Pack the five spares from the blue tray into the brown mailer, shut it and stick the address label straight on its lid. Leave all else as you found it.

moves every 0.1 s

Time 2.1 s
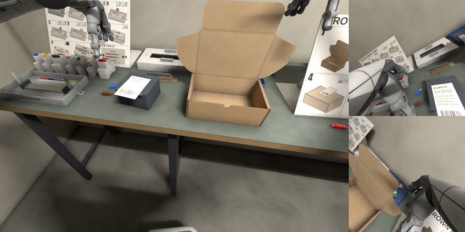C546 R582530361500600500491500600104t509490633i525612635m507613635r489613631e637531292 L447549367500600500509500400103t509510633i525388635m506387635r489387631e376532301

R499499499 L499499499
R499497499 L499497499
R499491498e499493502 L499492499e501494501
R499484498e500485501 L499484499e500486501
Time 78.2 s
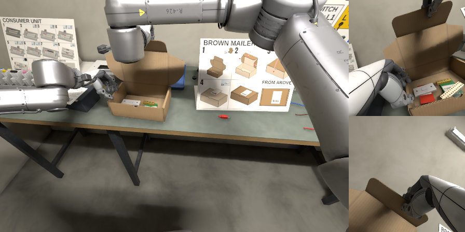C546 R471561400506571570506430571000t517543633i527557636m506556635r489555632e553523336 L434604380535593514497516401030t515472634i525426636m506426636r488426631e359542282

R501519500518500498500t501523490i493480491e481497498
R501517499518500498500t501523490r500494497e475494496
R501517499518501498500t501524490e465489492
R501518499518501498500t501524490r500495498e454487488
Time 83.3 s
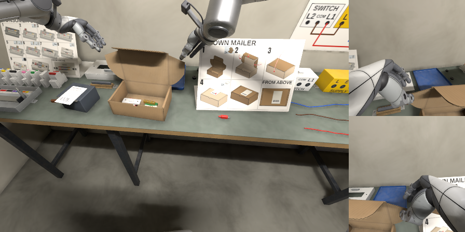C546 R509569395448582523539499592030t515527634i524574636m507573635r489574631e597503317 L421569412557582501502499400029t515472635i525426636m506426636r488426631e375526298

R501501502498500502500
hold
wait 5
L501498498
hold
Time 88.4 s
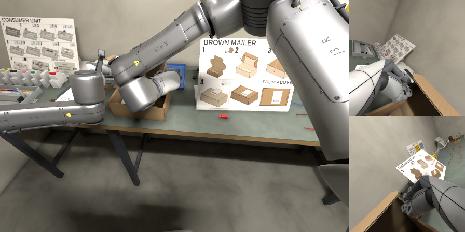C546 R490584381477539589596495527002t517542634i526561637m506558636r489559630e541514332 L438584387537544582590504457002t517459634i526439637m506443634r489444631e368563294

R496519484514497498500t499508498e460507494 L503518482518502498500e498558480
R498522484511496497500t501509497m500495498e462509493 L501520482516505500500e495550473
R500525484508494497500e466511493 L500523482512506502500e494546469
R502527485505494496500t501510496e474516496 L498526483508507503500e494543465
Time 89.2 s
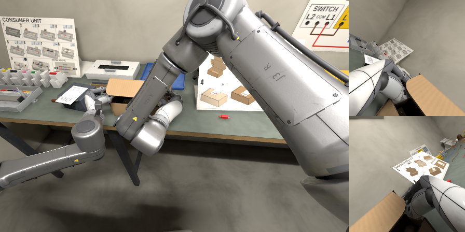C546 R491599371472522593593482533002t517540634i526560637m507557636r489559630e520524329 L436599375544523587586518452003t517461635i526440637m506444633r489444631e366597273

R500505499t501511497i497488496m500497498 Le502508495
L501502500
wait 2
R500501500t501509497i498490497m499498499
R500500500t500503499i499496499m500499500
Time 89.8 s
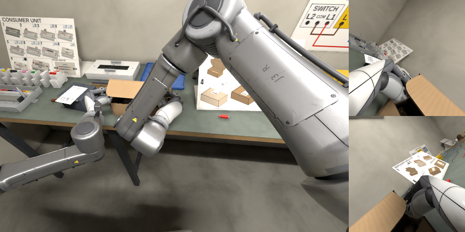C546 R490600371472522593593482532002t517541634i526561637m507557636r489559630e520524329 L436600375545522587586518451002t517461635i525440637m506444633r489444631e366599271

Rt500499500i499500500m500501500
R500499500i499500500r500501500
Rt500499500i500500499m500501500r500502500
R501498498t500499500i500500499m500501500
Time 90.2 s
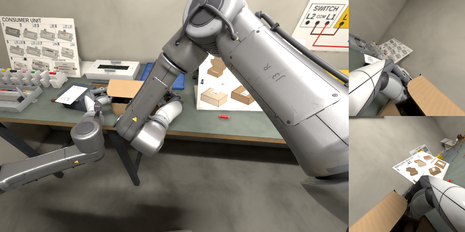C546 R490599371471523593593482533006t517539634i526564638m507558636r489560630e520524329 L436599375545522587585518451002t517461635i525441637m506444633r489444631e366599271

R505494488t500497500i500501499m500503500r500503500
R510489478499499498500t499494500i499505498m500508499r500507500
R516481478496496494500t499491500i499508497m500513499r500510501
R522473487492493491500t498489500i499510498m500512500r500512501e514455489
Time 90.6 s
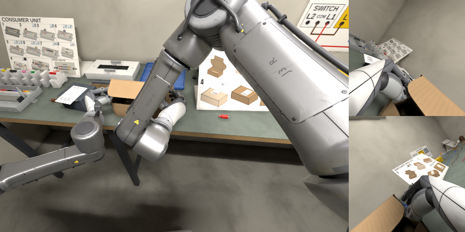C546 R494595364469526592591480536017t516534634i526568636m507566635r489567631e522518328 L437600375545523586585518451001t517460635i525442637m506444633r489444631e366599271

R526469497489492488500t498488500i499509500m500511500r500512501e518441481
R526467503489492487500t498488500i500508501m500509500r500512500e526440479
R523468506488491487500t498489500i500509501m500510500r500512500e539448481
R518471506488491487500t498489500i500510500m499511500r500512500e546455483
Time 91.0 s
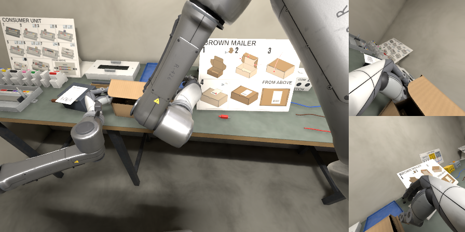C546 R503583365465546582581471551044t513520634i525580636m507579635r489582631e533494320 L436600375545523586585518451001t517460635i525443637m506444633r489444631e366599271

R508477506488491487500t499491500i500509500m499509500r500510500 Lt503488496i498508496
R495483505489491487500t499495500r500505500
R480489505489490487500t500499500r500501500
R470495505488490487500r500499500
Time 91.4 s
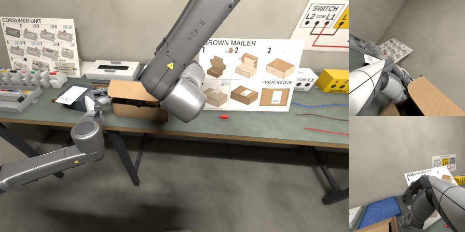C546 R501577366465565567567467567060t512512634i525588636m506588635r489591631e543482312 L436600375545523586585518451001t517460635i525443636m506444633r489444631e366599271

R465499504488490487500
R463500504488490487500r500499500
R463499504489490487500e486498494
R464499504489490487500e486500496
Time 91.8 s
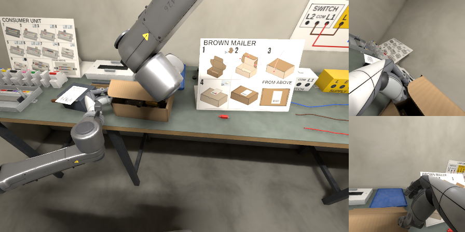C546 R486577368471581550550468580060t512512634i525588636m506588635r489590631e539479309 L436600375545523586585518451001t517461635i524443636m506444633r489444631e366599271

R464500504488490487500e486504500
R464500505488490488500 L501500500
R463501505488490488500
R463501504488490488500
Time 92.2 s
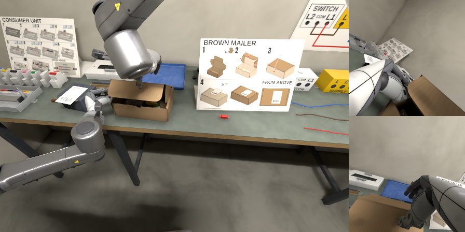C546 R470578369482593532532475591060t512512634i525588636m506588635r489589631e533481309 L436600375545523586585518451001t517461635i524443636m506444633r489444631e366599271

R463501504489490487500
R463502504489490488500
R466508504490491489500
R472513503491493491500
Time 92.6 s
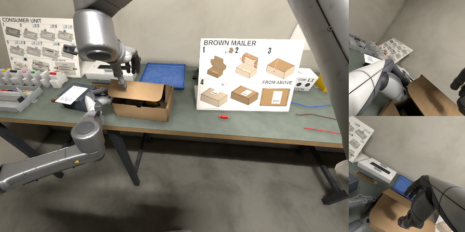C546 R455580370497599515516485598060t512512634i525588636m506588635r489589631e525490314 L436600375545523586585518451001t517461635i524443636m506444633r489444631e366599271

R485516501495496495500
R496516500
R501511499
R502505499500500500500
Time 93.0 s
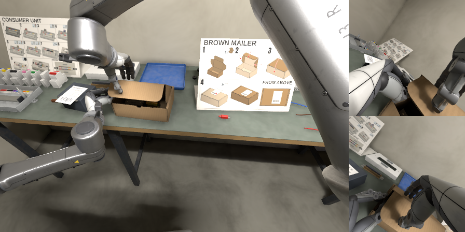C546 R451586371501599511511489599060t512512634i525588636m506588635r489589631e521497316 L436600375545523586585518451001t517461635i524443636m506444633r489444631e366599271

R502501499
hold
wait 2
Lt501494498i500504499
L501499500t500499500i500499500e503506498
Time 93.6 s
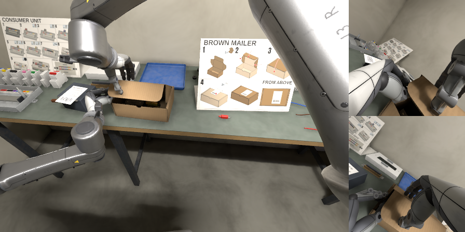C546 R451586371501599510511489599060t512512634i525588636m506588635r489589631e521497317 L436600375545523586585518451001t517461635i525443636m506444633r489444631e366599271

L501498500t500501500m500499500r500499500e504510496
L500497499i499499500e504510496
L501497499t500500499m500498500r500498500e504509497
R501499499 L500496498t500500499i500497500m500498500r500498500e504509495
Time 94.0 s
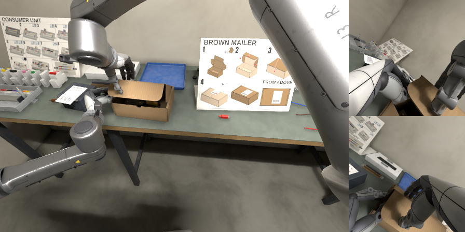C546 R451586371501599510511489599060t512512634i525589636m506588635r489589631e521497316 L436599375545524586585518451004t516463635i524443636m506443633r489443631e368603269

L495494488t499504499i500493500m500495500r500494500e500511484
L488492480500501502500t499507499i500485499m500490501r500490500e495512472
Ri500500499 L483490487500505506500t498510499i500484499m500487502r500490500e488500473
Rt500501499 L481490502500510509500t498510500i501486499m500486502r500489501e483487479
